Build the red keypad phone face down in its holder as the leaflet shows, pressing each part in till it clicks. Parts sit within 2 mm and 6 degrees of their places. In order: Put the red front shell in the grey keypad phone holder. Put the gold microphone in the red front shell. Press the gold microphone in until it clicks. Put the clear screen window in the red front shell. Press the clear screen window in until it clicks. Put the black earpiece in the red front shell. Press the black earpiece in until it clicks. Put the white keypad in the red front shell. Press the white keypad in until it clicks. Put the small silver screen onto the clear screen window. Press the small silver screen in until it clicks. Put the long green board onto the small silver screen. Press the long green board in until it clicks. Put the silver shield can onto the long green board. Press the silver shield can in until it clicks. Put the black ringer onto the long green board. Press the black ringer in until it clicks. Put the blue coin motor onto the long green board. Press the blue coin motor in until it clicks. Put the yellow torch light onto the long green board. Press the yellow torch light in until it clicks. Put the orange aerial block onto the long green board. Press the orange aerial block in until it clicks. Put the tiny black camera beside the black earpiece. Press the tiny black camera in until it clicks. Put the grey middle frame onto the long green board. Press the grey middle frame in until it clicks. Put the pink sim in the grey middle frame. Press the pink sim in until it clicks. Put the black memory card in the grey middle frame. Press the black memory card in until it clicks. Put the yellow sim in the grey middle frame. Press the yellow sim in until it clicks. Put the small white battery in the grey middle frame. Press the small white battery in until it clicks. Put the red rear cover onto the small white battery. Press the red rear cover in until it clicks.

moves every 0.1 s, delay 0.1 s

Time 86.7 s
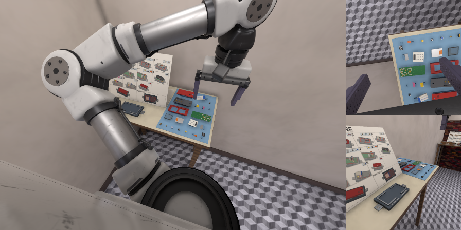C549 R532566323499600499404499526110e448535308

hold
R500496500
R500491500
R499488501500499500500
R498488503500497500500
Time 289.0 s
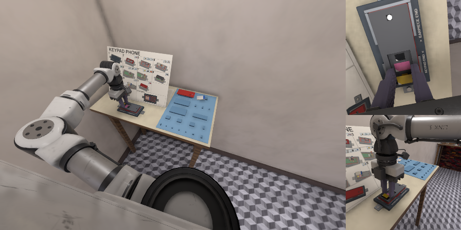C549 R426626377498600499466499406025e423565288

hold
hold
hold
R500500500500500500504
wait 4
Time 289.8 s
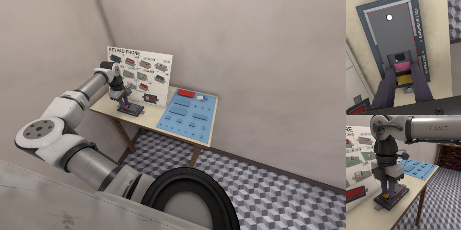C549 R426627377498600499466499406025e423565288

hold
R500499500
R500496500
R499495500
R496497501
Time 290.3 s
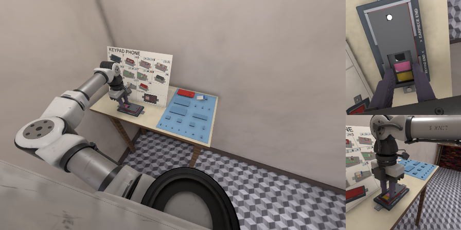C549 R426626377498600499466499406029e423565288

R495499502500500499500
R495500502
R496500502
hold
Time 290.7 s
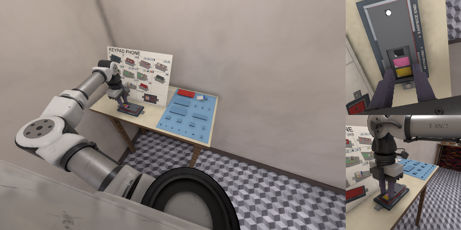C549 R425625378499600499466499406029e423565288

hold
hold
R500500500500500500471
hold
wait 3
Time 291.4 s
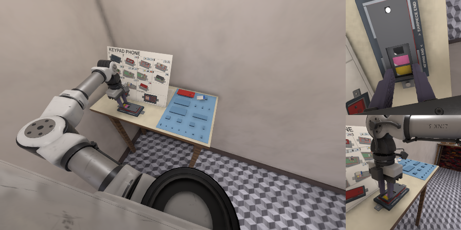C549 R424625378499600499466499406022e423565288

hold
hold
hold
R500501500
R500504500
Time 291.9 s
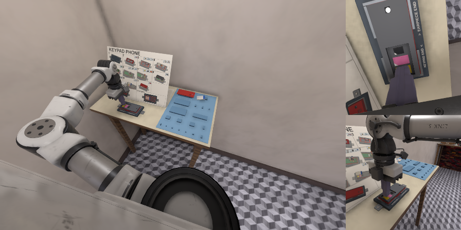C549 R424625378499600499466499406000e423565288

R500507500
R500509500
R500508500
R500506500
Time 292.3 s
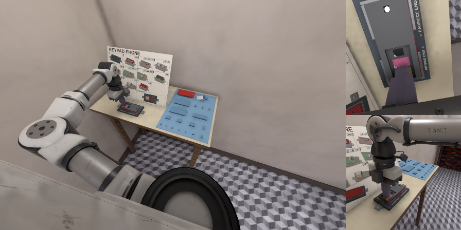C549 R424628378499600499466499406000e423566288

R500504500
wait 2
R500499499
R501493499
R506483499
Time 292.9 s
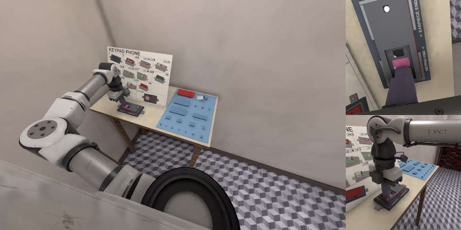C549 R424628378499600499466499406000e423567289

R515476497500499499500
R530479494499499498500
R542487492499498498540
R551495491499498498540
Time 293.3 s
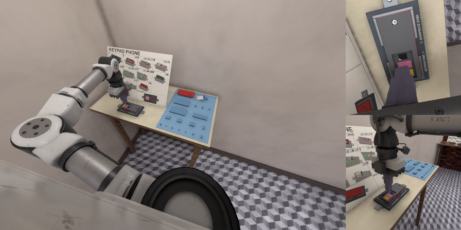C549 R430621377501600499467499406000e423562287

R554498490500497497540
R554500489500498496537
R554500489499498496500
R555500490499498497500
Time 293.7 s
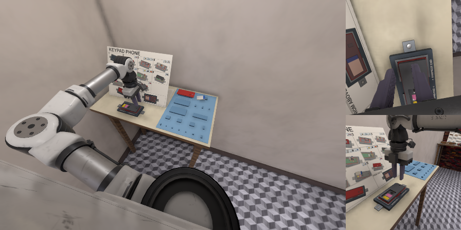C549 R451619373504600498470500405033e423561287

R555500491499497497500
R555500492500497497500
R555500494500498496500
R556500501499498496500
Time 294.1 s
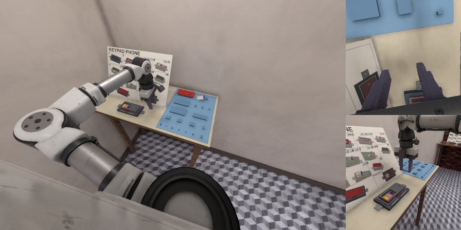C549 R473619369507600498473500404042e425560291

R555500507499497497500
R554501514499497497500
R552500518499498497500
R551500522499498496500
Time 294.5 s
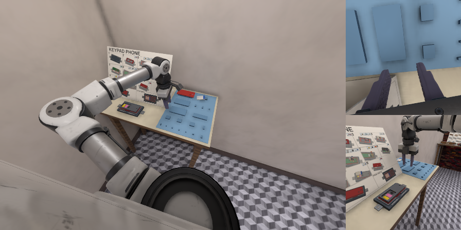C549 R495619371511599497477500403042e432560302

R550500524500498497500
R548501527500497497500
R548500529500497497500
R548500529500498497500
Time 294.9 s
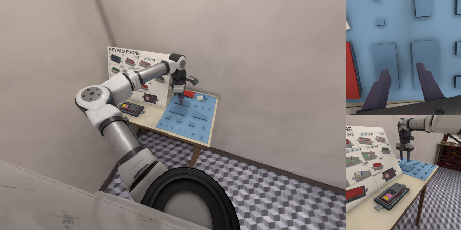C549 R515620381515599496480500402042e445562317

R547500529500498497500
R545500528500498497500
R541501526500498497500
R533506521500498498500
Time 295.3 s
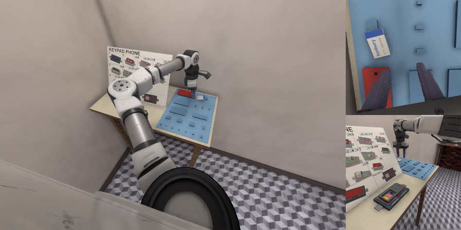C549 R534620393519598496483499401042e461564329

R524512515
R512513509
R504511504
hold
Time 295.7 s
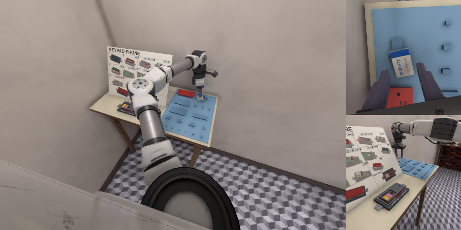C549 R545623399521598496485499401042e472567334

R500502500
hold
hold
R499504500
R499508500
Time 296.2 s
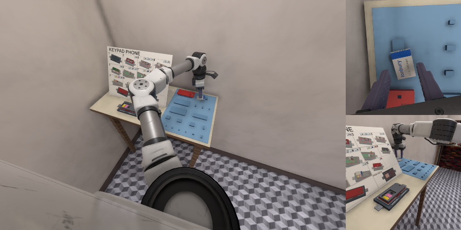C549 R545625399521598496485499401042e472567334

R500513499500500501500
R501514499
R501512499
R501507500
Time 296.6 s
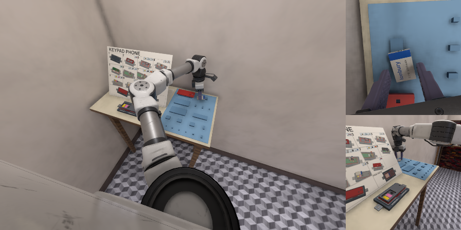C549 R545629399520598496485499401042e472569334

hold
hold
R500500500500500500487
hold
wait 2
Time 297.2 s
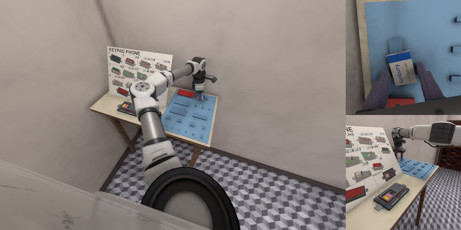C549 R545631399520598496485499401042e472570334

hold
hold
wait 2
R499495500
R497489500
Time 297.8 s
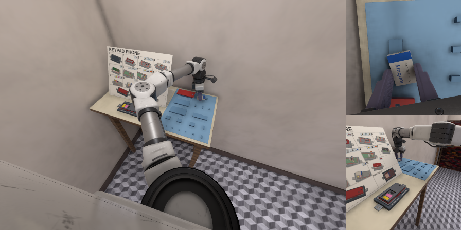C549 R545631399520598496485499401033e472570334

R492480498
R486475493500500501500
R474477485500501501500
R463483478500502502500
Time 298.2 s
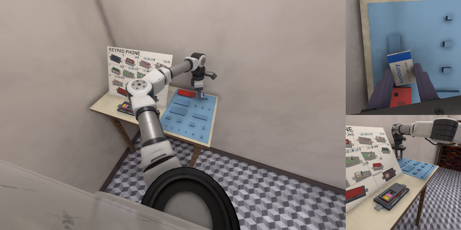C549 R542624398520598497485500401033e470567333

R455492473500502502500
R454497471500502503500
R453500470500503503500
R454500470500503503500
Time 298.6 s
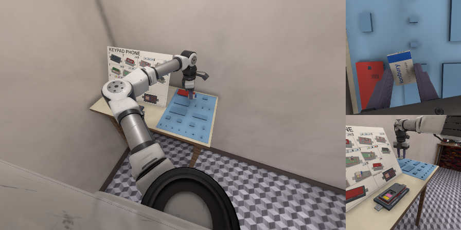C549 R526620388517598497483500402033e454563324

R453500470500503503500
R453500471500502503500
R452500475500502502500
R450500479500503502500
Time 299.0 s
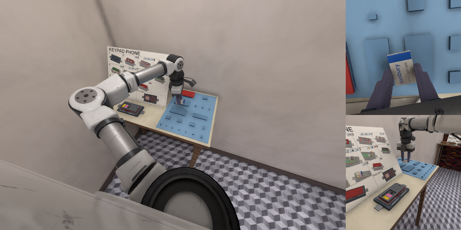C549 R507620376513599497479500402033e439561310

R447500485500503503500
R446500491500503503500
R446500497500502503500
R446500500500502503500
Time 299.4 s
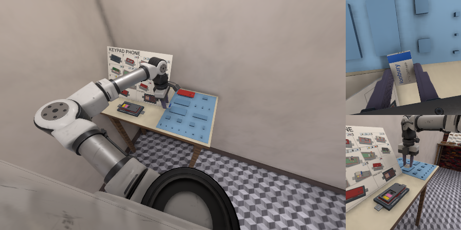C549 R486619369510599498475500403033e428560297

R445500504501502504500
R445500506501503503500
R446500508500503503500
R446500509500502503500
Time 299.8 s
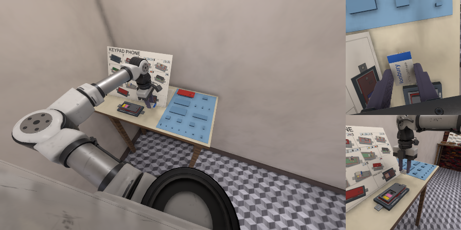C549 R464619371506600498472500404033e424561289

R447500510501502503500
R446500510501502503500
R449501509500503503500
R454502508500502503500
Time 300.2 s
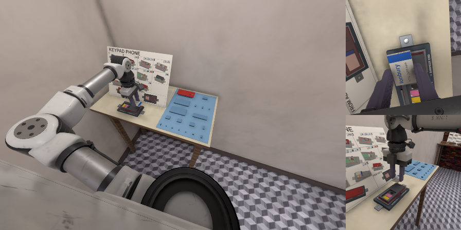C549 R443619374503600498468499405033e423561287

R464508507501502503500
R475512505
R487514503
R495511501
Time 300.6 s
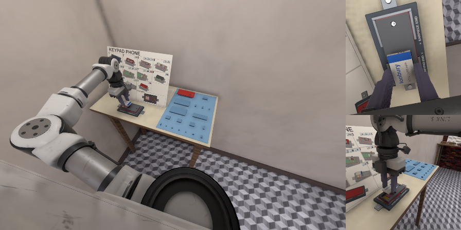C549 R427622377500600499466499406033e423563287

R500506500
hold
hold
hold
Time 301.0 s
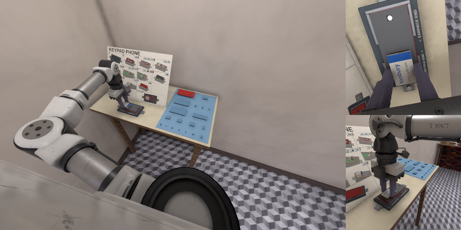C549 R426625377500600499466499406033e423565288

R500502500
R500504500
R499505500
R500504501
hold
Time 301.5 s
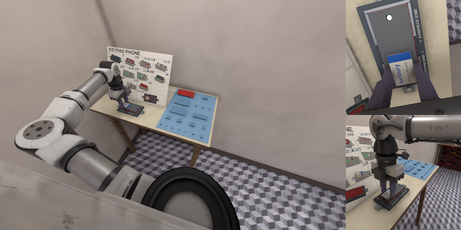C549 R426627377500600499466499406033e422565288

R500501500
hold
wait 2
R500500500500500500510
R500500500500500500504
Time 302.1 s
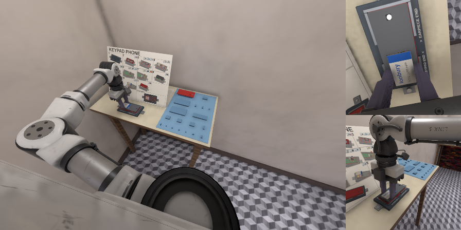C549 R426627377500600499466499406033e422566288

hold
hold
R500498500
R500495500
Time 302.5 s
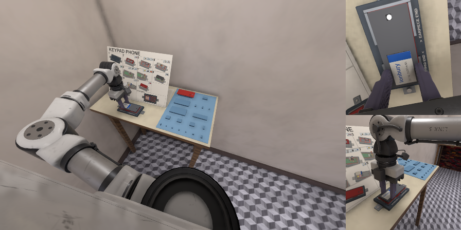C549 R426627377500600499466499406037e422566288

R501495500
R504497499
R504499498
hold
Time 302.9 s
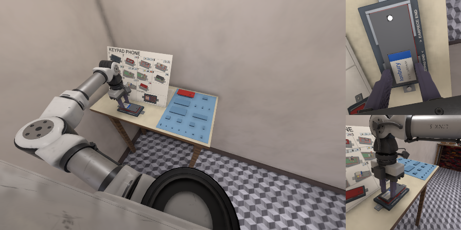C549 R427626377500600499466499406037e423565288

hold
hold
R501500500500500500463
hold
R500500500
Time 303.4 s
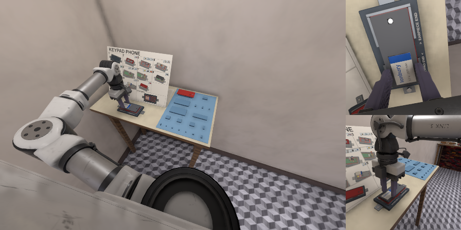C549 R427625377500600499466499406037e422565287

hold
hold
hold
hold
